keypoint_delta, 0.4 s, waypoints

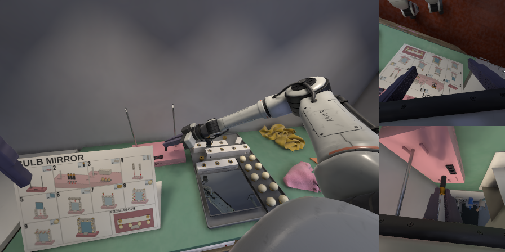R -114 433 506, -84 51 21, -23 2 -97, 13. L -329 187 92, 0 100 0, -80 0 -60, 128. Base. Head -37 33. Camera 567, 0 55 84, 100 0 0

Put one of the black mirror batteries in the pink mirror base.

R423512495511527469519526493 L500500500500500500500500500 B500500500 E500500
